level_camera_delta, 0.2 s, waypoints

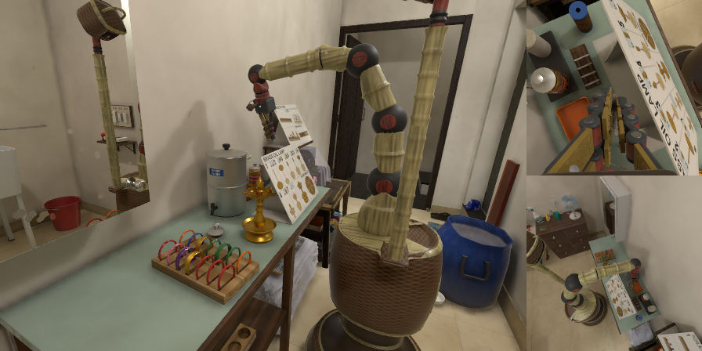R 42 177 1247, 24 95 22, 68 0 -74, 4. Base. Camera 501, 1 29 96, 100 -2 0

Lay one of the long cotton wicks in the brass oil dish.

R485483448499474500496
